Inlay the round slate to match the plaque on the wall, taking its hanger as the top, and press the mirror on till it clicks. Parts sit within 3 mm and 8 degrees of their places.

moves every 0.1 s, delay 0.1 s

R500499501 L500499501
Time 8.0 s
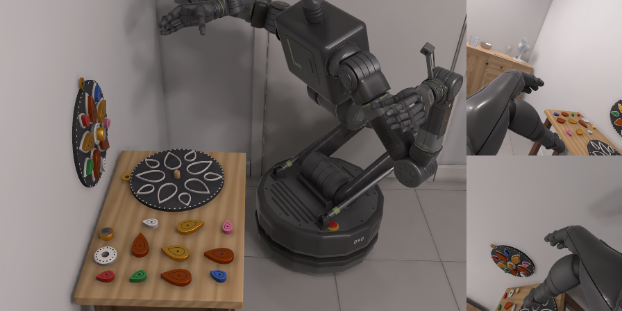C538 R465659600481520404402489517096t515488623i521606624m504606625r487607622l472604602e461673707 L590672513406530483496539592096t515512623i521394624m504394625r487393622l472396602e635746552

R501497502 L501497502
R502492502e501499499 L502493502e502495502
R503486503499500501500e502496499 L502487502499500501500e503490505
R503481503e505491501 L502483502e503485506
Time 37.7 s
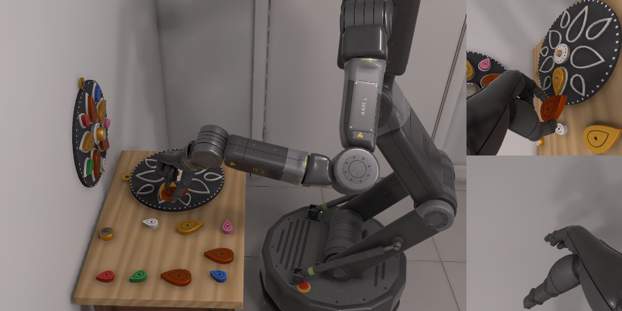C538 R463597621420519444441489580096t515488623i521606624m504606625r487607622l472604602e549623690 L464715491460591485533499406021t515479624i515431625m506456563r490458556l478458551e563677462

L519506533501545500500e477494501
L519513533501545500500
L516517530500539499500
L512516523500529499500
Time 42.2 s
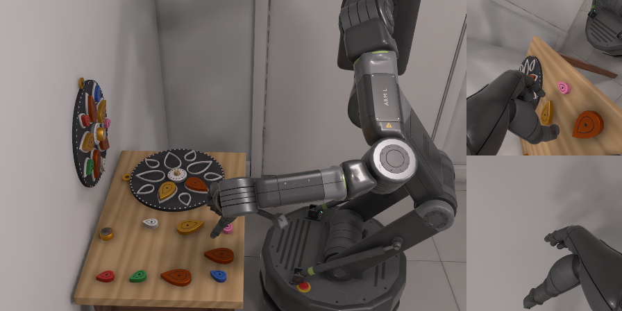C538 R463596621420519444441489580096t515488623i521606624m504606625r487607622l472604602e549623690 L493718462459591508482500402037t515489624i515418625m506456574r490459566l478461560e578666453

L505513486499496500500
L501504496
hold
hold
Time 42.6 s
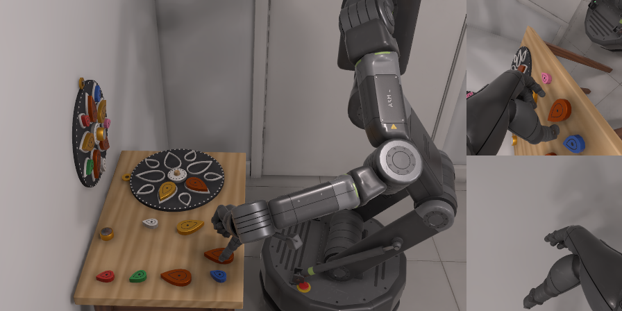C538 R463596620420519444441489580096t515488623i521606624m504606625r487607622l472604602e549623690 L496723453459591505489500401037t515489624i515418625m506456574r490459566l478461560e580667454

L500499502
hold
L500504501t499495500i500505500
L499513500
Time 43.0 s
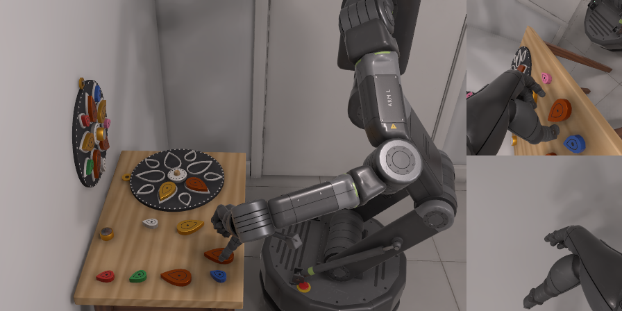C538 R463596621420519444441489580096t515488623i521606624m504606625r487607622l472604602e549623690 L496723453459591504489500401037t515489624i515418625m506456574r490459566l478461560e580667454

L499516500t500495500i500505500
L500514500t500496500i500505500
L500509501t500496500i500505500
L500504501i500505500
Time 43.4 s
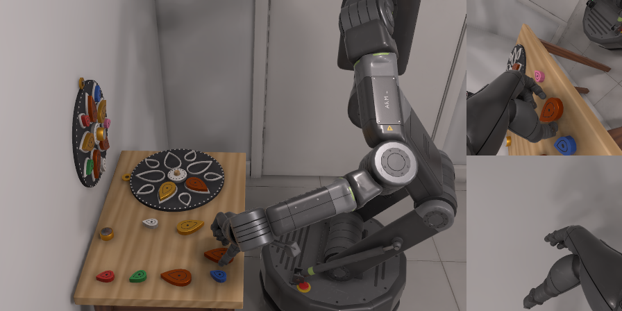C538 R463596621420519444441489580096t515488623i521606624m504606625r487607622l472604602e549623690 L496730453459591504489500401028t515484624i515424625m506456574r490459566l478461560e578669455

Lt500496500i500505500
Lt500496500i500505500
Lt500500501i500501500
Lt501496499i501505499m500500499
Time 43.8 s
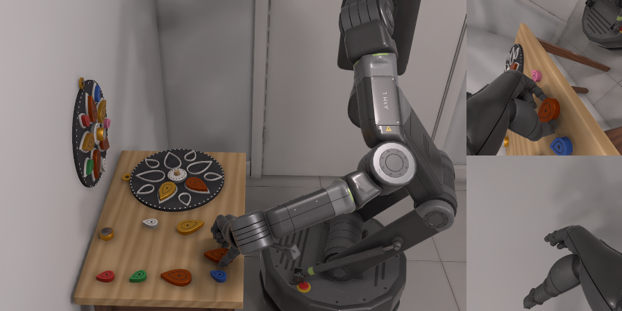C538 R463596621420519444441489580096t515488623i521606624m504606625r487607622l472604602e549623690 L496731453459591504489500401023t515480624i515429626m506456574r490459566l478461560e578670456

L500498501t501490498i501510498m500500497r500500497l501499498
L500494501t501485497i502514497
L501487501m500500497r500500497l501499497
L501479500t501485497i502515496m500500497r500500497l501500497
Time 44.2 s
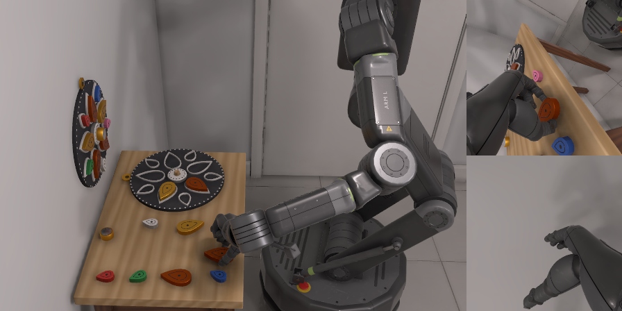C538 R463596621420519444441489580096t515488623i521606624m504606625r487607622l472604602e549623690 L496729453459591504489500401021t515479624i515430625m506456571r490459564l479461558e578669455

L496473507m500500497
L487471519m500500497r500500497l500500498
L478476533500499499500i501514497m500500497r500500497l500500498
L469483546500498500500
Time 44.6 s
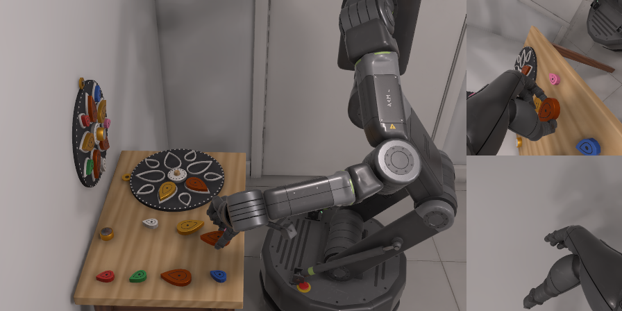C538 R463596620420519444441489580096t515488623i521606624m504606625r487607622l472604602e549623690 L492719458459591504489500401021t515479624i516430625m506456568r490460560l479460555e579667454

L465489553500498500500m500500497r500499497l500499498
L464492554501498500500
L464495554501498500500e468504505
L464497554500498501500m500499498r500499499l500499499
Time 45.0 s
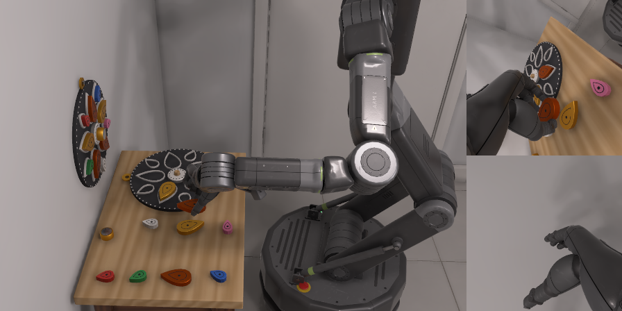C538 R463596621420519444441489580096t515488623i521606624m504606625r487607622l472604602e549623690 L477715481460591503493500400021t515479624i515430625m506456565r490459557l478460552e569669455

L464499554500498501500
L464502555501498501500
L464506554501498501500r500499499l500499499
L464510554500497501500
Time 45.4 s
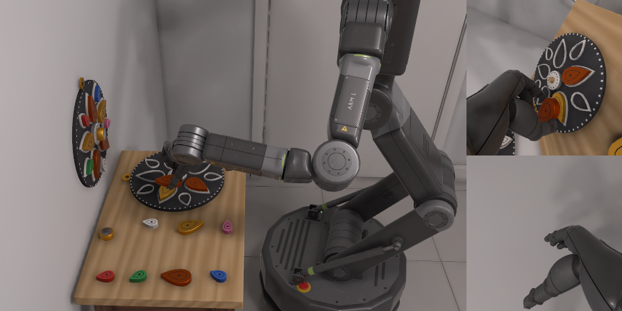C538 R462596621420520444441489580096t515488623i521606624m504606625r487607622l472604602e549623690 L461715504459591502496500400021t515479624i515430625m506455563r490458557l478459552e553672461

L468515549
L475521539
L485518524500499500500
L495509511
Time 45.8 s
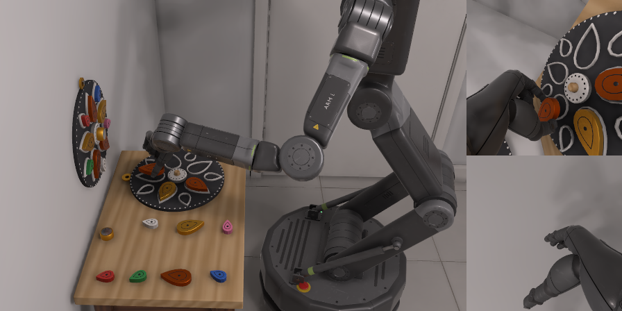C538 R462597621420520444441489580096t515488623i521606624m504606625r487607622l472604602e549623690 L449723522459591501498500400021t515479624i515430625m506455563r490457556l478458551e539679475

hold
hold
hold
hold
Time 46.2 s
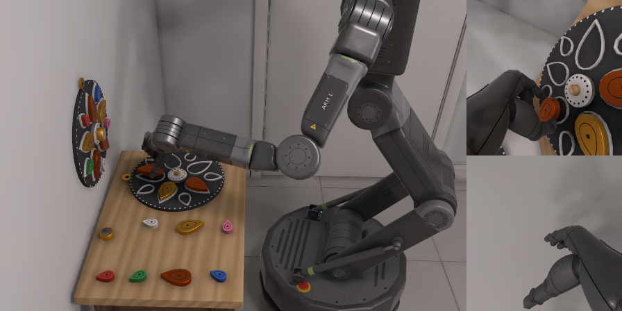C538 R462596621420519444441489580096t515488623i521606624m504606625r487607622l472604602e549623690 L448724524459591500499500400021t515479624i515430625m506455563r490457556l478458551e537680477

L501504500
L502509499
L502509500
L501505500
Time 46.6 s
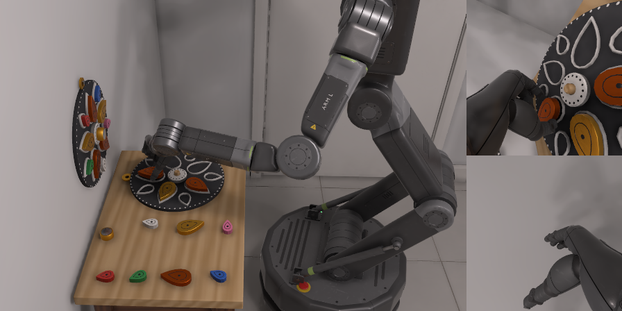C538 R462597621420520444441489580096t515488623i521606624m504606625r487607622l472604602e549623690 L448727523459591500499500400021t515479624i515430625m506455563r490457556l478458551e538680478

L501502500
hold
hold
L501500500t500493499i501508499
Lt501500500i501500500
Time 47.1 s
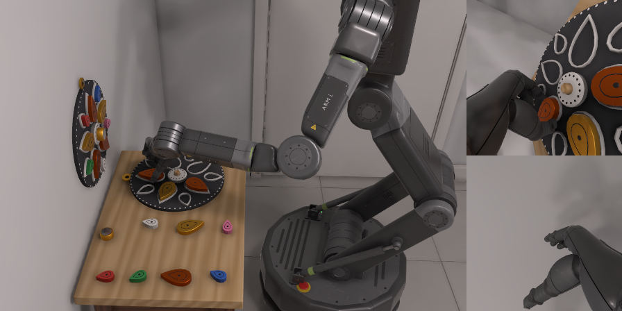C538 R462597621420519444441489580096t515488623i521606624m504606625r487607622l472604602e549623690 L448728523459591500499500400021t515479624i515430625m506455563r490457556l478458551e538681478

Lt500501500i500499500
Lt500502500i500499500
L501497501t500502500i500498500
L501493501t500503500i500497500
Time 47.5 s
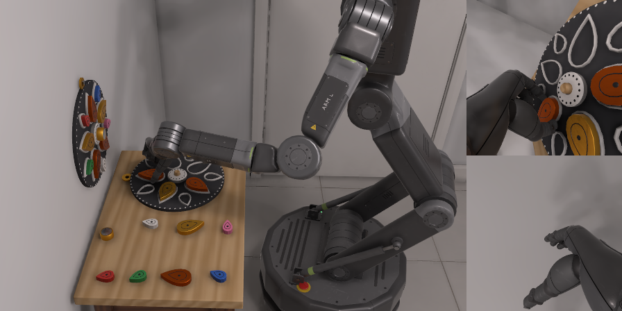C538 R462597621420519444441489580096t515488623i521606624m504606625r487607622l472604602e549623690 L448729523459591500499500400024t515481624i515428626m506455563r490457556l478458551e538681478

L501483500t500508500i500490500m500501504r500500503l501502502
L501474498t500507500m500502507r500501504l500501502
L507474488500498501500m500502508r500502507l500501504
L514480476500495500500m500500506l500501503
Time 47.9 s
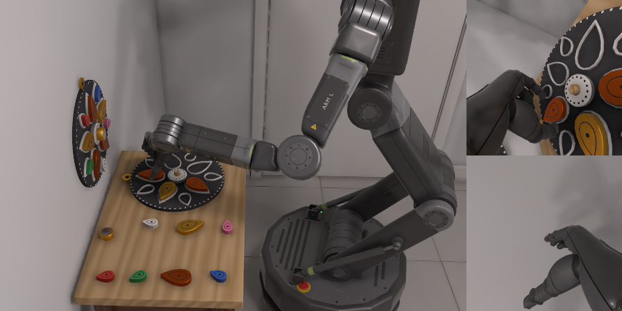C538 R462597621420520444441489580096t515488623i521606624m504606625r487607622l472604602e549623690 L448722523459591500499500400034t515487624i515420626m506456566r490458558l478459552e537679476

L522487463501491500500m500499504r500500503l501502504e529493474
L527491452501489500500m500499503r500500502l501502503e538492471
L530496448500489499500r500500502l501501504e542489472
L529499448500488499500l500500502e541489477
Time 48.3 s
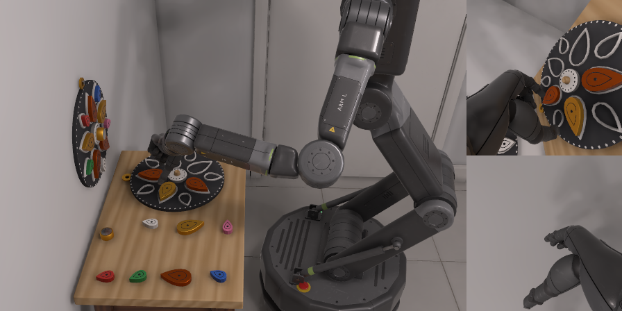C538 R462597621420519444441489580096t515488623i521606624m504606625r487607622l472604602e549623690 L457716507459591496511500401037t515489624i515418626m506456573r490459563l479461557e550676465

L528503448500488500500r500500502e542492484
L527508451499489500500r500501501l500500501
L522515461499491500500
L516519472499493500500
